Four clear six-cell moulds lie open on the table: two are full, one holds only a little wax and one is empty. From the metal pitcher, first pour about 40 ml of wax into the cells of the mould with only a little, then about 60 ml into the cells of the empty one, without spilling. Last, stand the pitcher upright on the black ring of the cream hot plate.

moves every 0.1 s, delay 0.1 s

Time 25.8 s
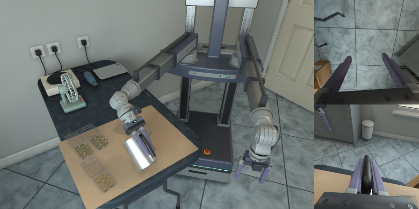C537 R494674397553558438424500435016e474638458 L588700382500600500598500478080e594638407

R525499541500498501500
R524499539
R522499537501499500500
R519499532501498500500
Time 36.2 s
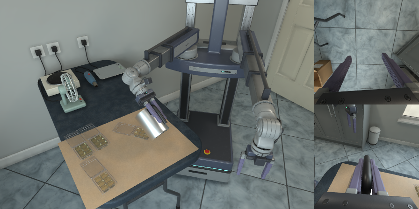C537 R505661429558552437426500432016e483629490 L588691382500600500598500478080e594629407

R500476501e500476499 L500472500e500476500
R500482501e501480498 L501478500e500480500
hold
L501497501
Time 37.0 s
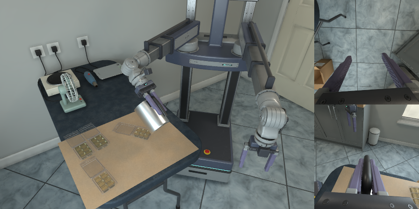C537 R505652429557553437426500432016e483618490 L588681382500600500598500478080e594618407

R499502505502499501500
R496506513503499503500
R492511522505499506500
R487517533508498508500
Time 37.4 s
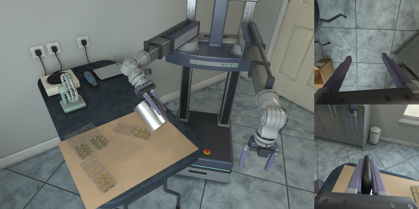C537 R504653431557555439427500432016e483618491 L588681382500600500598500478080e594618407

R483521542510497509500
R480522547511496510500
R477522550511496511500
R475521550510496512500
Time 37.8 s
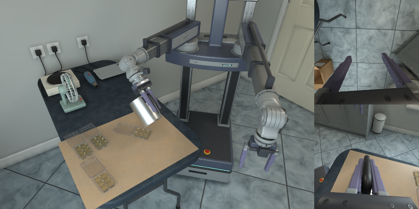C537 R498661447552568448429500429016e481618499 L588681382500600500598500478080e594618407

R474520551510496512500
R473518551510496511500
R472516549510496511500
R470515549510496511500
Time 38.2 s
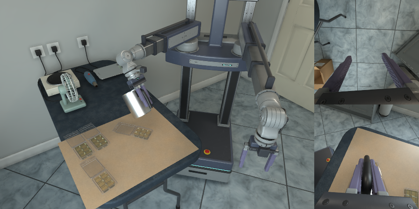C537 R488669467544581461433500426016e478618510 L588681382500600500598500478080e594618407

R469513550509496511500
R468511549509496511500
R466510548509496511500
R465509548508496511500
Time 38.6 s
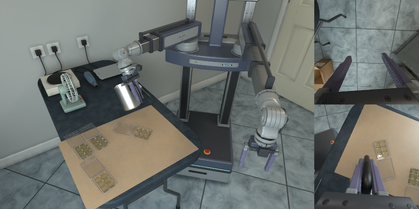C537 R475675487534590473437500422016e473618521 L588681382500600500598500478080e594618407

R465507547508496510500
R463506546508496510500
R461505545507495510500
R461504544506495510500
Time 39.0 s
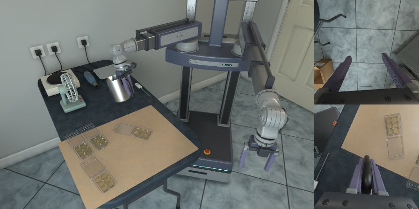C537 R461679506523596484442500419016e468618530 L588681382500600500598500478080e594618407

R460503543506495509500
R459502542506495509500
R458501541506495508500
R457500540505495508500
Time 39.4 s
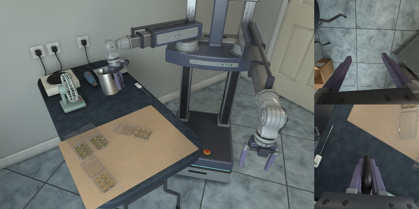C537 R445681524513599492447500415016e460618540 L588681382500600500598500478080e594618407

R456499539504495508500
R456499538504495507500
R456498536503494506500
R455498534502494505500
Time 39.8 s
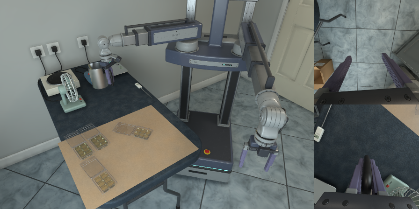C537 R428681540504600498453500411016e449618549 L588681382500600500598500478080e594618407

R455498533502494503500
R454498532502494502500
R453498530501494502500
R453498528501494502500
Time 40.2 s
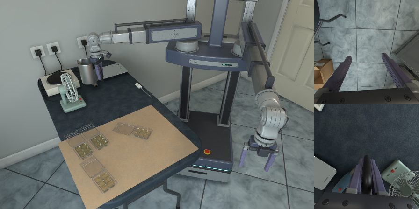C537 R409681553501600500462500408016e434618559 L588681382500600500598500478080e594618407

R452497526501493502500
R452497524501493501500
R451497523500494501500
R450497521500494501500
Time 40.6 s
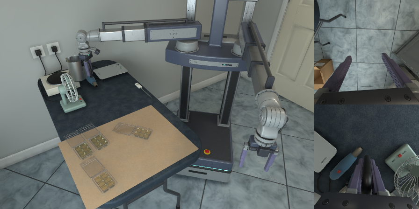C537 R390681564500600500471500404016e415618567 L588681382500600500598500478080e594618407

R450497520500494502500
R451497517501495502500
R454497515501495501500
R461497511501495501500
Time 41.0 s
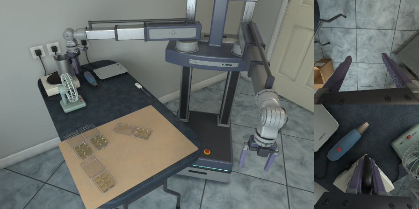C537 R369681573500600500478500402016e395618574 L588681383500600500598500478080e594618407

R470497509
R482497505500498502500
R492497502
R498497500
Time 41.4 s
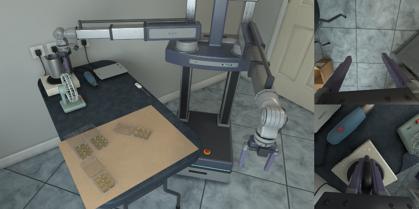C537 R356681576500600500483500401016e381618577 L588681383500600500598500478080e594618407

hold
hold
R501499500 L501501500
R501504500e500507500 L501506500e500507500
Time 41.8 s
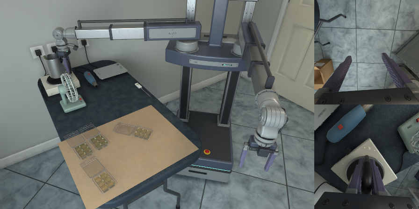C537 R355681576500600500484500401016e381618577 L588681382500600500598500478080e594618407

R501509500e500512500 L501511500e500512500
R501509500e500512500 L501512500e500512500
R501504500
L501501500
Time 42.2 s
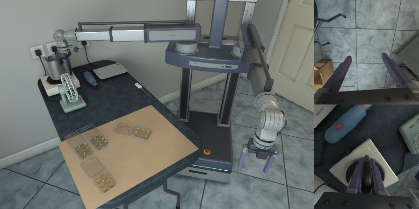C537 R355685576500600500484500401016e381622577 L588685382500600500598500478080e594622407

hold
hold
R500499500500500500522
hold
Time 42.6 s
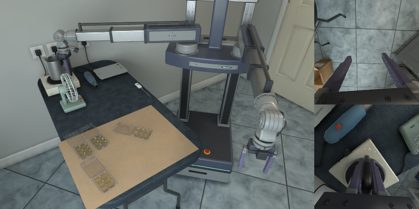C537 R355685576500600500484500401016e381622577 L588685382500600500598500478080e594622407

hold
hold
hold
hold
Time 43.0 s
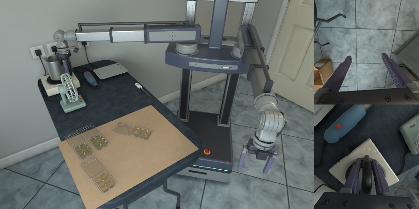C537 R355685577500600500484500401033e381622577 L588685382500600500598500478080e594622407

hold
R503498500
R506498499500500500505
R515498498
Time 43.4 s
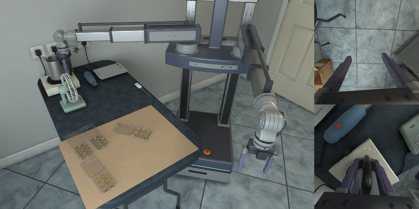C537 R355685576500600500484500401038e381622577 L588685382500600500598500478080e594622407

R526498496500500501512
R538498494
R546498493500500500513
R550498492
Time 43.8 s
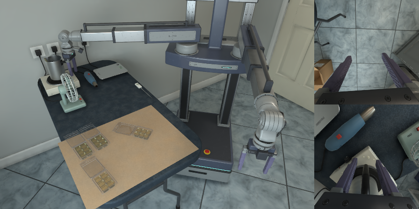C537 R365685575499600500484500401050e391622576 L588685382500600500598500478080e594622407

R552498492500500500504
R548498493
R540498494
R527499496
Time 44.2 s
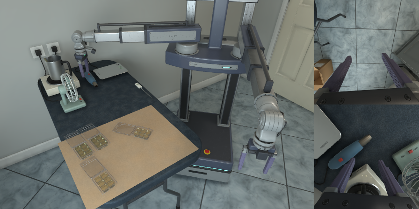C537 R385685572499600500484500401061e411622573 L588685382500600500598500478080e594622407

R515499498
R506499499
hold
R501499500
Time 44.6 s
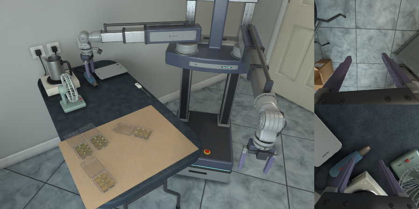C537 R392685570499600500484500401061e418622572 L588685382500600500598500478080e594622407

hold
hold
hold
hold
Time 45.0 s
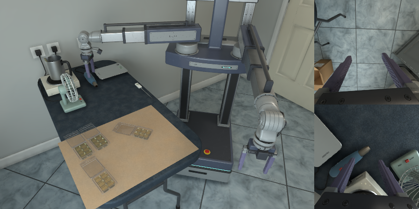C537 R392685570499600500484500401061e418622572 L588685382500600500598500478080e594622407

hold
hold
hold
hold
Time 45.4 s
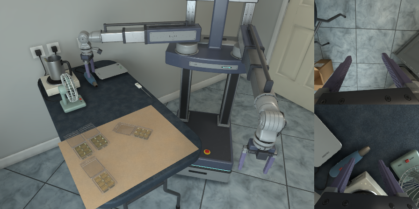C537 R392685570499600500484500401061e418622572 L588685382500600500598500478080e594622407

hold
hold
hold
hold
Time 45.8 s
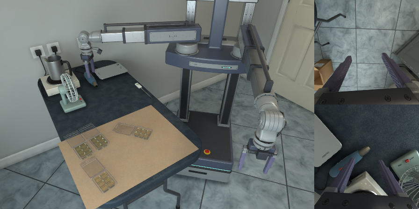C537 R392685570499600500484500401061e418622572 L588685382500600500598500478080e594622407

hold
hold
hold
